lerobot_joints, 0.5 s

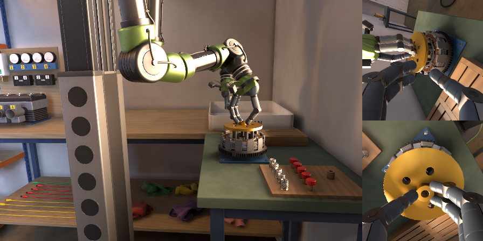R joints -47 0 101 -37 -93 -103, 393 29 979, -3 3 -100, -82 56 4, 16, tips 0 -15 144, 12 19 146, -12 18 147. L joints 23 -13 110 20 -108 -97, 361 174 1016, 9 -87 -48, -20 46 -87, 20, tips 0 19 146, 12 -18 146, -12 -18 147. Torso joints 810. Base. Camera 296 -873 1167, -13 97 -20, 99 12 -3
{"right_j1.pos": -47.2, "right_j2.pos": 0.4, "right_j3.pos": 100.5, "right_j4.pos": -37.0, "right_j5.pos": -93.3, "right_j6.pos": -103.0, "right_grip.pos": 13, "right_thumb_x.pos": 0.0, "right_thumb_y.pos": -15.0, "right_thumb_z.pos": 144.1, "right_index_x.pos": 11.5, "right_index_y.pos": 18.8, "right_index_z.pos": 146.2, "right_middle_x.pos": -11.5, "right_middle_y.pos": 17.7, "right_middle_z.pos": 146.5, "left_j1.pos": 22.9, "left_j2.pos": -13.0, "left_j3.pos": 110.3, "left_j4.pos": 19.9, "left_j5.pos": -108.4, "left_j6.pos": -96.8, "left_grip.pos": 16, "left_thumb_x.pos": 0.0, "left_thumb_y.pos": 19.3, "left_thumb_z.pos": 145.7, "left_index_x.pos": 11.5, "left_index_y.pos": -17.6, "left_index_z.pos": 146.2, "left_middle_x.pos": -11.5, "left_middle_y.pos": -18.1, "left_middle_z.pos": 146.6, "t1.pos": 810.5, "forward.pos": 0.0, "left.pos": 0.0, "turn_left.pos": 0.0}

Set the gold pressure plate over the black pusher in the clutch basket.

{"right_j1.pos": -47.2, "right_j2.pos": 0.2, "right_j3.pos": 98.4, "right_j4.pos": -37.0, "right_j5.pos": -91.3, "right_j6.pos": -101.6, "right_grip.pos": 1, "right_thumb_x.pos": 0.0, "right_thumb_y.pos": 2.6, "right_thumb_z.pos": 135.7, "right_index_x.pos": 11.5, "right_index_y.pos": 3.8, "right_index_z.pos": 140.6, "right_middle_x.pos": -11.5, "right_middle_y.pos": -0.4, "right_middle_z.pos": 139.7, "left_j1.pos": 22.9, "left_j2.pos": -13.0, "left_j3.pos": 110.3, "left_j4.pos": 19.9, "left_j5.pos": -108.4, "left_j6.pos": -96.8, "left_grip.pos": 16, "left_thumb_x.pos": 0.0, "left_thumb_y.pos": 19.6, "left_thumb_z.pos": 145.8, "left_index_x.pos": 11.5, "left_index_y.pos": -17.2, "left_index_z.pos": 146.1, "left_middle_x.pos": -11.5, "left_middle_y.pos": -18.5, "left_middle_z.pos": 146.7, "t1.pos": 810.6, "forward.pos": 0.0, "left.pos": 0.0, "turn_left.pos": 0.0}
